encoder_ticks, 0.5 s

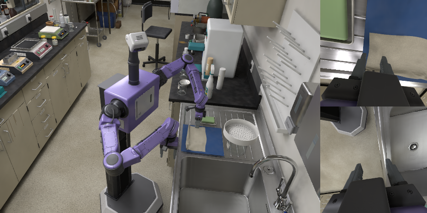R joints 66 50 116 128 -50 -131 6, 388 -150 147, 0 0 -100, 91 42 0, 61. L joints 138 81 21 131 -75 -81 94, 362 315 41, 0 -2 -100, 40 -92 2, 38. Torso joints 827. Base. Camera 866 -1101 1233, -41 71 -58, 85 52 4
2800,2621,3365,3499,1480,553,2116,61,3615,2967,2290,3540,1190,1129,3115,38,827,0,0,2048

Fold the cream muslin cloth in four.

2800,2621,3365,3499,1480,553,2116,61,3554,2922,2288,3518,1139,1218,3103,38,827,0,0,2048
